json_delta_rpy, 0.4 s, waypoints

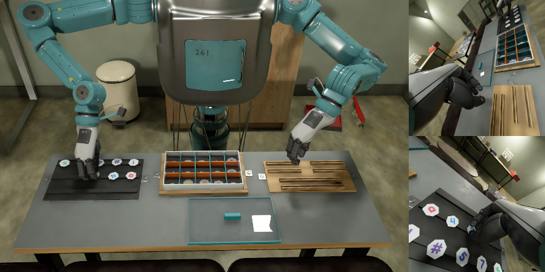R 492 -359 26, 1 0 -100, 98 -18 1, 8, tips 15 37 123, 23 59 125, 6 61 125. L 528 202 118, 0 0 -100, -64 77 0, 12, tips 13 -33 124, 21 -61 125, 4 -61 125. Base. Camera 1209 -75 784, -75 3 -66, 3 100 1

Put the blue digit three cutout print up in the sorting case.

{"right": {"position": {"x": -1.6, "y": 50.1, "z": 22.7}, "rotation": {"roll": 0.0, "pitch": -0.1, "yaw": 0.0}, "grip": 0.00, "thumb": {"thumb_x": 1.1, "thumb_y": 10.8, "thumb_z": -3.5}, "index": {"index_x": -0.6, "index_y": -3.3, "index_z": -1.5}, "middle": {"middle_x": 0.0, "middle_y": -5.8, "middle_z": -2.2}}, "left": {"position": {"x": 0.2, "y": 0.2, "z": 0.4}, "rotation": {"roll": 0.0, "pitch": 0.0, "yaw": -0.4}, "thumb": {"thumb_x": 0.1, "thumb_y": -0.1, "thumb_z": -0.3}, "index": {"index_x": 0.1, "index_y": -0.5, "index_z": 0.0}, "middle": {"middle_x": 0.2, "middle_y": -0.1, "middle_z": 0.5}}, "base": {"forward": -0.2, "left": 0.5, "turn_left": 0.0}}
